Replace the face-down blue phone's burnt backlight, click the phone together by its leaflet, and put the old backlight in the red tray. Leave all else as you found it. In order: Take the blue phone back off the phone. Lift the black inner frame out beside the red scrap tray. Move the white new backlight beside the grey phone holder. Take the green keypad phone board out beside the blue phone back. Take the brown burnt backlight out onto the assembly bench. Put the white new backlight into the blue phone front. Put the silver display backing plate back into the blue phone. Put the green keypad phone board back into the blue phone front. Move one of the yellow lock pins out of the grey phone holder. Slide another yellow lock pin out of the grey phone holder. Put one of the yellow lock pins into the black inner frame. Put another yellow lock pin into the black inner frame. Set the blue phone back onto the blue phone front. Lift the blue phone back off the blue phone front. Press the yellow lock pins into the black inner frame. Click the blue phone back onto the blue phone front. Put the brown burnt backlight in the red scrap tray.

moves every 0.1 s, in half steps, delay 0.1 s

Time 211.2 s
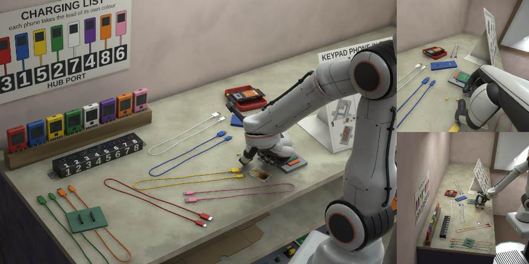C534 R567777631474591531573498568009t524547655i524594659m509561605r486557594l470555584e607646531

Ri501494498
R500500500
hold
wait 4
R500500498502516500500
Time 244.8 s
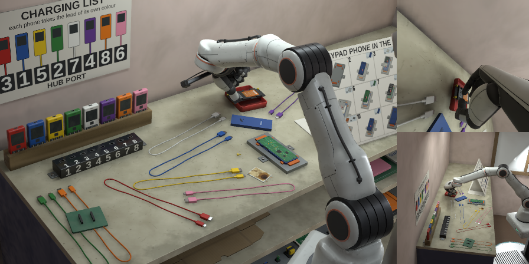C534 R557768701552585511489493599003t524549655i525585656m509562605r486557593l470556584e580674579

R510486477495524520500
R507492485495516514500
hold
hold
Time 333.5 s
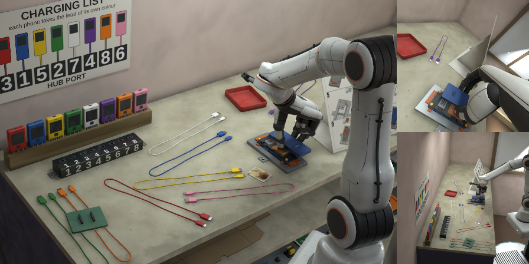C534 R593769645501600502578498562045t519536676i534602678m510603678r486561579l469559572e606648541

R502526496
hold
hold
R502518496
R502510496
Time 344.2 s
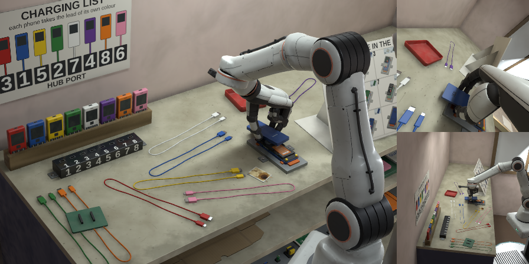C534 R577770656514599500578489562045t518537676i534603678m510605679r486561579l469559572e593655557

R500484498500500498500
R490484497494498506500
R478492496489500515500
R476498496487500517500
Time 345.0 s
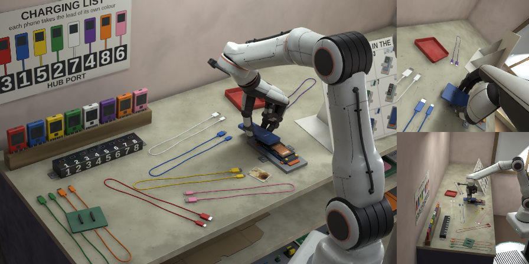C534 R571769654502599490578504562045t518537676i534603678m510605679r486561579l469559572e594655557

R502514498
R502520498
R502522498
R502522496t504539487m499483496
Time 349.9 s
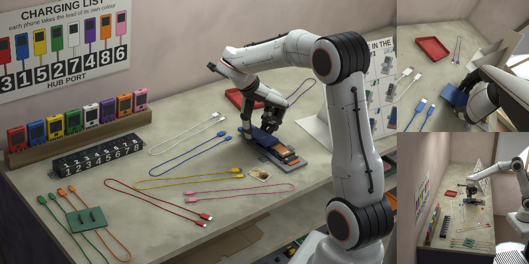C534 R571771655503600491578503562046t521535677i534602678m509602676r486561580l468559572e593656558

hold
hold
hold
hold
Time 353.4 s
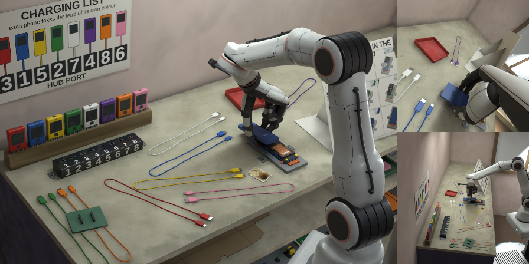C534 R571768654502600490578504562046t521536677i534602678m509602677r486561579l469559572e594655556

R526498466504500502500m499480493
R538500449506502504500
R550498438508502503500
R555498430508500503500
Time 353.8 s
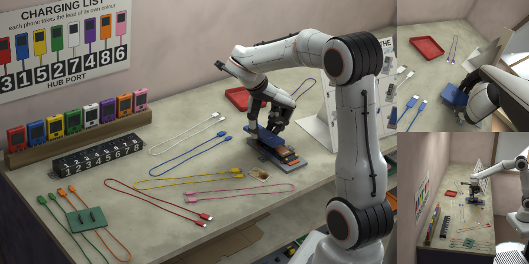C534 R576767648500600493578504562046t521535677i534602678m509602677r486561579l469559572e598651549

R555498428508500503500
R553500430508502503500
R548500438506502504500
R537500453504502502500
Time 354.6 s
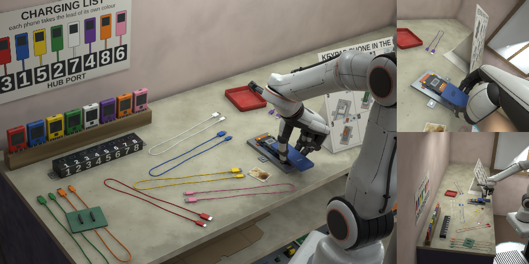C534 R593767626495600504579501562046t521535677i534602678m509602677r486561579l469559572e614646523

hold
hold
R500502498500500502500
R500504498498500504500
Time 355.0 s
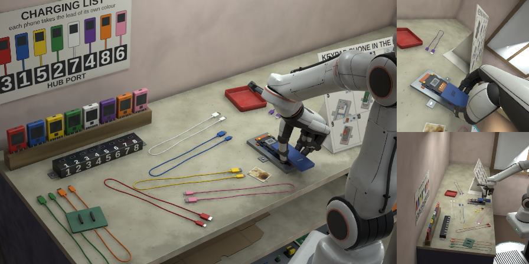C534 R593767626496600503579501562046t521535677i534602678m509602677r486561579l469559572e614646523

R502508500
R502512500
R500514498
R500514500
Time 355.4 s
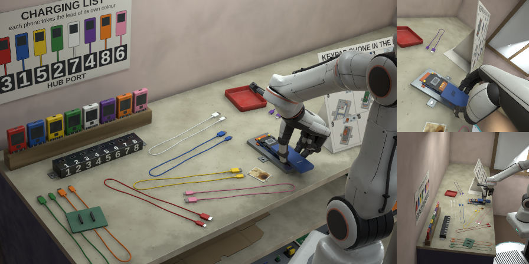C534 R593769626494600502578503562046t521535677i534602678m509602677r486561579l469559572e614646524

R500518498500500500500
R500520498
R500520498m499482495
hold
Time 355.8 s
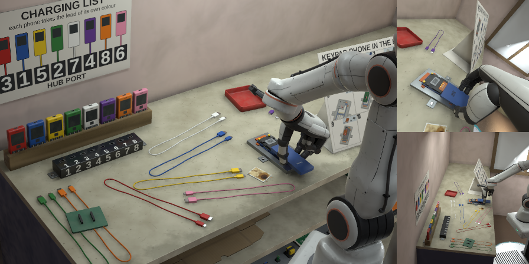C534 R594769626495600505579501562045t521535677i534601677m509602677r486561579l469559572e613646524

hold
hold
hold
hold
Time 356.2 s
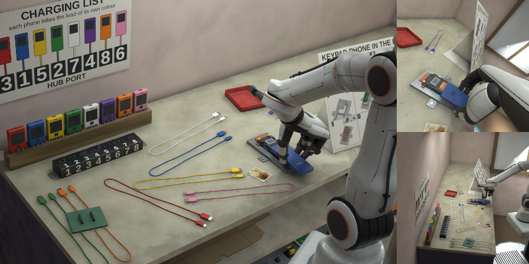C534 R594770626495600505579501562046t521535677i534602678m509602678r486561579l469560572e613646525

hold
hold
hold
hold
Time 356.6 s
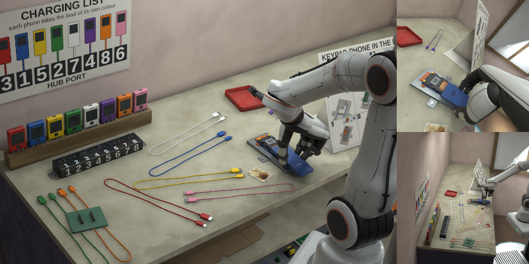C534 R593771626495600505579501562046t521535677i534602678m509602678r486561580l468559572e613646525

hold
hold
hold
R498504498
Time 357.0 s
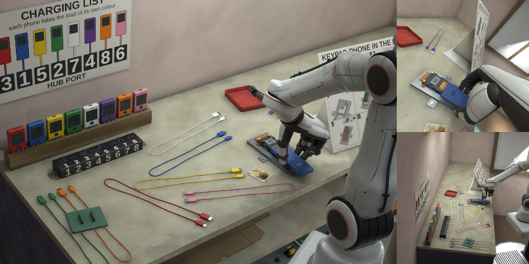C534 R594771626495600504579501562046t521535677i534602678m509602678r486561579l469559572e613646525

R498498498
R500488498
R500480500
R505480510506500496500
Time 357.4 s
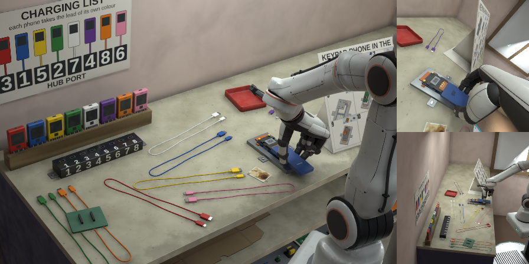C534 R593769626494600503579503562046t521536677i534603678m509602678r486561579l469559572e613646524

R510490521513500489500
R510498525515500487500
R508500523515500487500
R505506514509500491500
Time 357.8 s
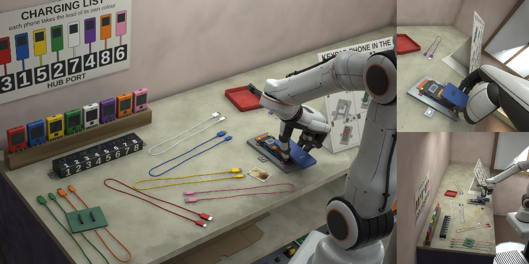C534 R595767631502599512578491562046t521536677i534603678m509602678r486561579l469559572e613646525

R502512504
R502514500
R502514498
R502520498
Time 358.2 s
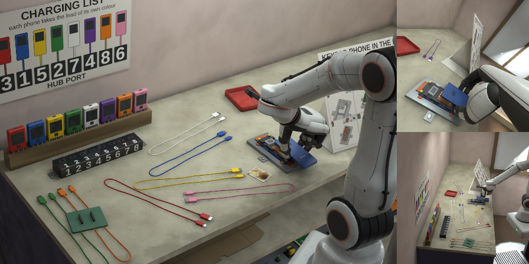C534 R596769632504599514578488561046t521536677i534603678m509602678r486561580l468559572e611646528

R500514500
hold
R502512498
hold
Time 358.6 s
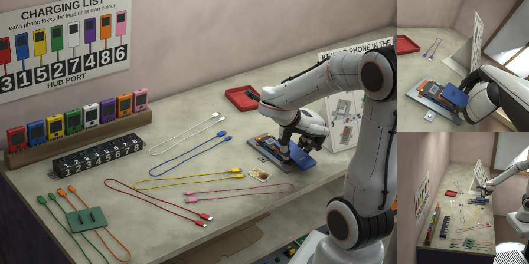C534 R596770632503599514578489561045t521536677i534603678m509603678r486561580l468559572e611646529

hold
hold
hold
hold
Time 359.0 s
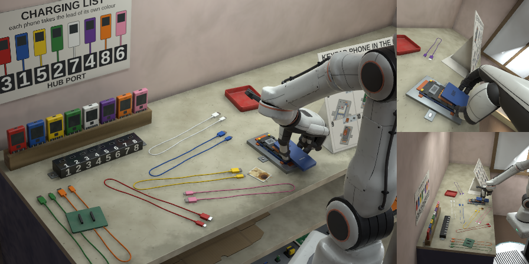C534 R596770632503599514578489561046t521536677i534603678m509603678r486561580l468559572e611646528

hold
hold
hold
hold
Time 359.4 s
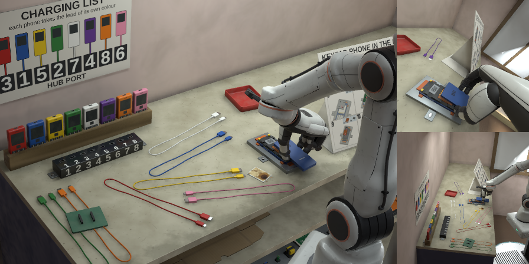C534 R596770632503599514578489561046t521536677i534603678m509603678r486561580l468559572e611646528

hold
hold
hold
hold
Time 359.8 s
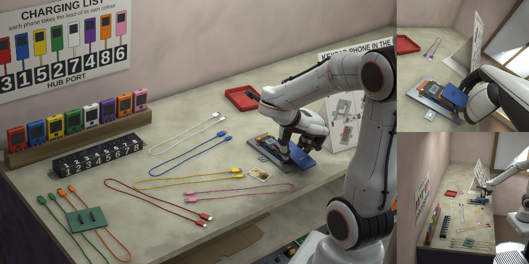C534 R596770632503599514578489561046t521536677i534603678m509603678r486561580l468559572e611646528

hold
hold
hold
hold
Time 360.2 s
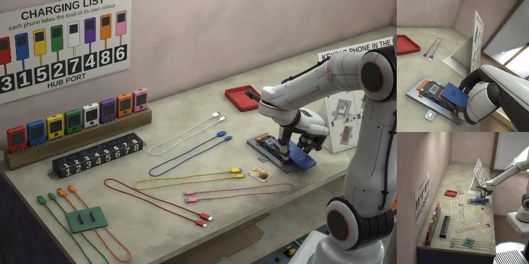C534 R596770632503599514578489561046t521536677i534603678m509603678r486561580l468559572e611646529

R504508500
R504504500
R504500500
R502498500
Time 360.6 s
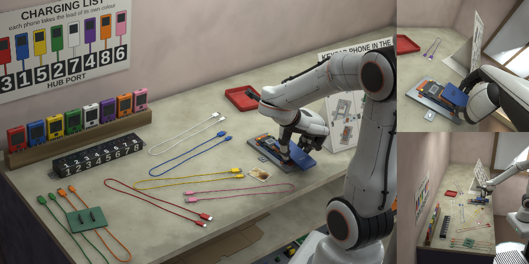C534 R596770632503599514578489561046t521536677i534603678m509602678r486561580l468559572e611646528

R502496500
R500494500
R500492500
R500492500
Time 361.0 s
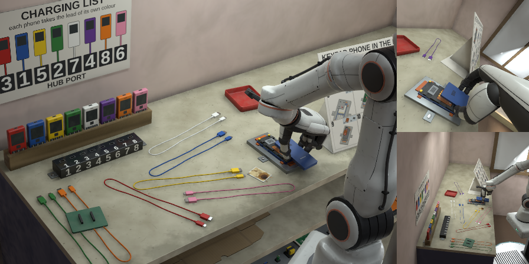C534 R596769632504599515578488561046t521536677i534603678m509603678r486561580l469559572e611646528

R500494500
R500494498
hold
hold
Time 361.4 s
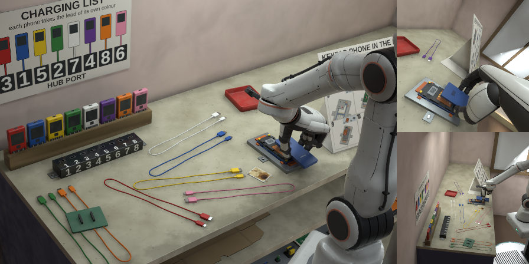C534 R596767632504599515578488561046t521536677i534603678m509603678r486561579l469559572e612646527

hold
R500504500
R500508500
R502510500
R502514500
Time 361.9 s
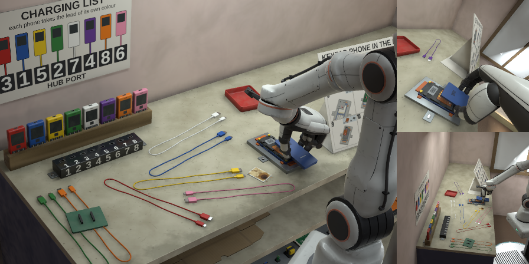C534 R596768632504599515578488561046t521536677i534603678m509603678r486561580l469559572e611646528

R500514500
R500514500
R502514498
hold
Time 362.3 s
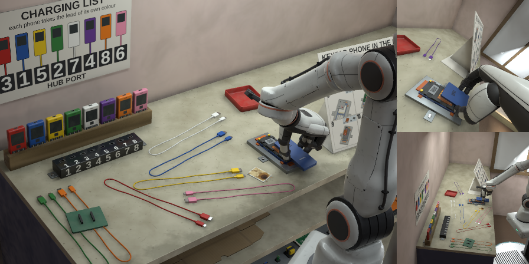C534 R596770632504599515578488561045t521536677i534603678m509603678r486561580l469559572e611646529

hold
hold
hold
hold
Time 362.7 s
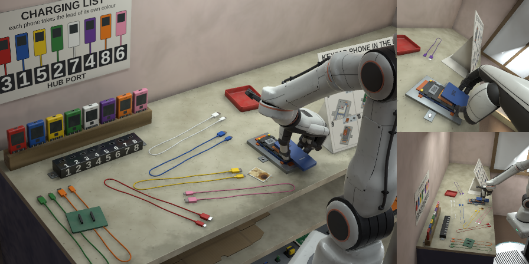C534 R596770632503599514578489561045t521536676i534603678m509603678r486561580l469559572e611646529

hold
hold
hold
hold
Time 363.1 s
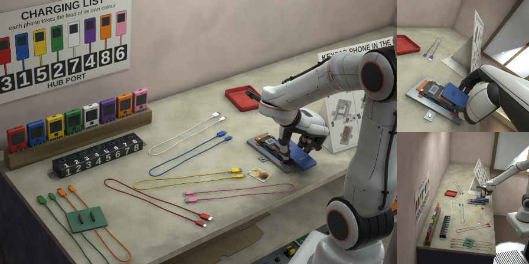C534 R596770632503599514578489561045t521536676i534603678m509603678r486561579l469560572e611646528

hold
hold
hold
hold
hold
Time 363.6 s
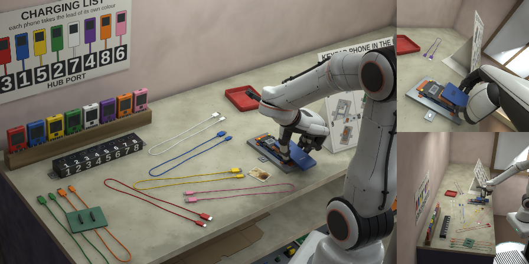C534 R596770632503599514578489561045t521536676i534603678m509603678r486561580l469559572e611646528

hold
hold
hold
hold
R502506498
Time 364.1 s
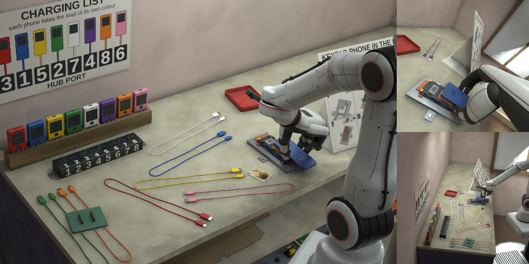C534 R596770632503599514578489561045t521536676i534603678m509603678r486561580l469559572e611646528

R502500498
R502492500
R502486500
R500482500
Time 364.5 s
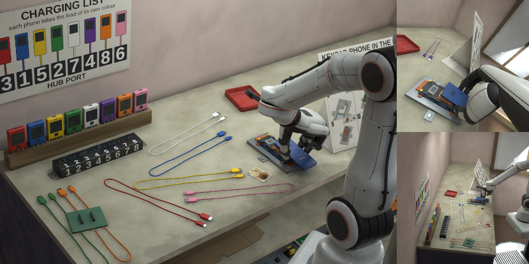C534 R596769632504599514578488561046t522536677i534603678m509602678r486561580l469559572e611646528

R498484498
R487492487496500500500
R476498476490500503500
R465500462484500505500
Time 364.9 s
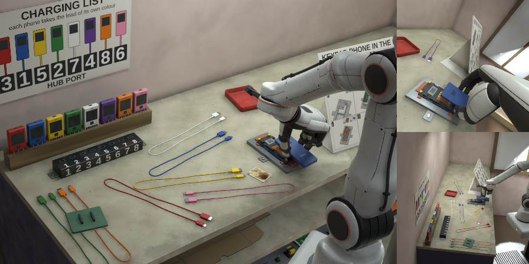C534 R595766631504599514578488561046t521536677i534603678m509603678r486561580l469559572e612646526

R459502457482500507500
R465502460484500507500
R474502470486500505500
R485506483
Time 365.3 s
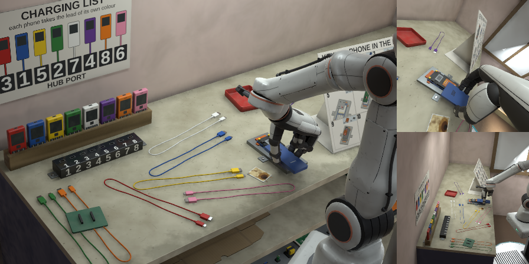C534 R587767622500600503579498562046t521536677i534603678m509603678r486561580l469559572e613646525

R496510496
R502512500
R502510500498500502500
R500510500
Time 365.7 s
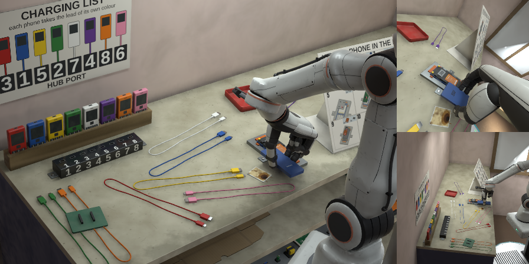C534 R585769620499600500579501562046t521536677i534603678m509603678r486561580l469559572e612646526

R500512498
R500518498
R500520498
R500520498
